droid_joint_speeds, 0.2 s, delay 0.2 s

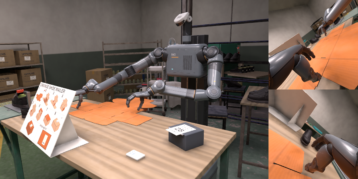R joints 30 56 -33 57 33 -13 36, 732 -555 826, 45 -9 -89, 87 -17 46, 64, tips 17 6 123, 27 87 125, 6 87 125, -16 87 121. L joints 28 18 -57 102 3 -43 36, 537 -141 832, 30 -29 -91, -66 62 -42, 59, tips 17 -10 124, 27 -84 124, 6 -87 125, -16 -87 121. Torso joints 605. Base. Camera 1584 753 1239, -75 -63 -21, -64 77 -4

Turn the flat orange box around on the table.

[0.04, -0.06, -0.06, -0.15, 0.05, 0.09, -0.05, 0.33, 0.000, 0.000, 0.000, 0.000, 0.000, 0.000, 0.000, 0.000, 0.000, 0.000, 0.000, 0.000, -0.04, -0.03, -0.01, -0.09, -0.05, 0.08, 0.00, 0.34, 0.000, 0.000, 0.005, 0.000, 0.000, 0.000, 0.000, 0.000, 0.000, 0.000, 0.000, 0.000, 0.000, 0.000, 0.000, 0.00]
